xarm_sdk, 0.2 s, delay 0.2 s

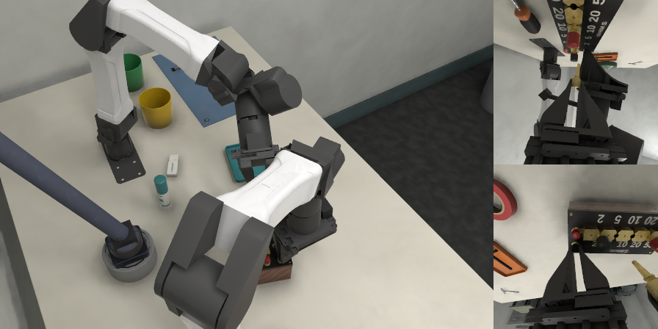R 252 -159 74, 9 0 -100, 1 100 0, 11. L 250 -83 148, -26 -80 -55, 93 -36 9, 14. Camera 14 -513 831, 28 59 -76, 90 -44 -1
right.set_servo_cartesian([251.9, -159.5, 73.6, -179.9, 5.4, 179.5])
right.set_gripper_position(127)
left.set_servo_cartesian([249.9, -83.5, 148.0, 170.5, 56.3, 60.8])
left.set_gripper_position(164)

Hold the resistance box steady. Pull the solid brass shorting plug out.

right.set_servo_cartesian([251.5, -159.9, 73.8, -180.0, 5.3, 179.5])
right.set_gripper_position(319)
left.set_servo_cartesian([256.5, -58.8, 155.6, 169.5, 49.3, 57.6])
left.set_gripper_position(51)
